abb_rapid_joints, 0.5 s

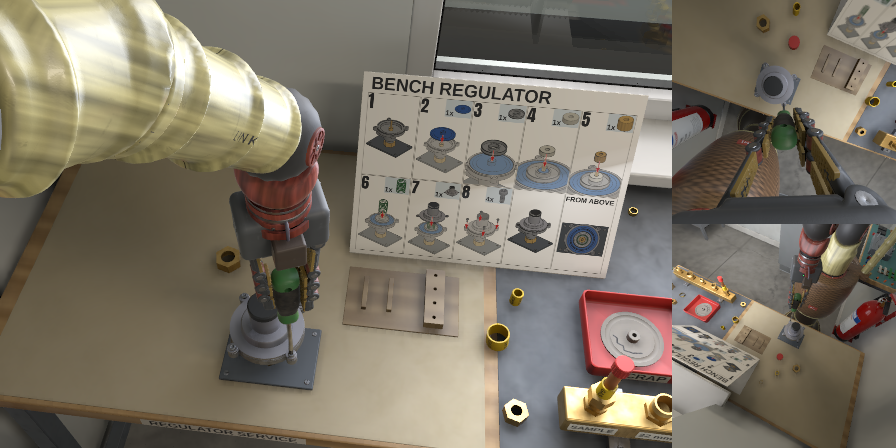R joints 16 -13 31 120 3 38 142, 400 -94 254, 6 2 -100, 34 -94 0, 30. Torso joints 249. Camera -37 -179 950, 61 4 -79, 7 -100 1
MoveAbsJ [15.9,-12.5,31.0,120.4,3.4,38.1,141.7], vmax, fine, tool0;
g_MoveTo 30.4;
Set_torso [249.5];

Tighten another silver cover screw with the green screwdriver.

MoveAbsJ [16.1,-12.8,30.9,120.3,3.6,38.8,127.3], vmax, fine, tool0;
g_MoveTo 21.3;
